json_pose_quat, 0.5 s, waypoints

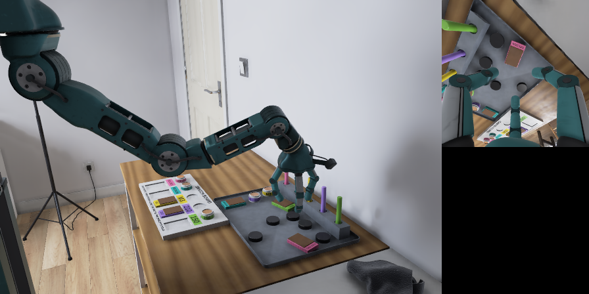R 651 -140 142, 0 1 -100, -99 -15 0, 68, tips 0 -43 152, 36 21 152, -36 21 152. Base. Camera 170 -941 618, 31 89 -32, 94 -34 -6
{"arm": {"position": [0.651, -0.140, 0.142], "rotation": [0.002, -0.757, 0.653, 0.002], "gripper": 0.068, "thumb": [0.000, -0.043, 0.152], "index": [0.036, 0.021, 0.152], "middle": [-0.036, 0.021, 0.152]}, "base": [0.000, 0.000, 0.000]}

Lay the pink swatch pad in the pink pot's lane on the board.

{"arm": {"position": [0.659, -0.148, 0.051], "rotation": [0.002, -0.735, 0.678, 0.000], "middle": [-0.037, 0.022, 0.152]}}
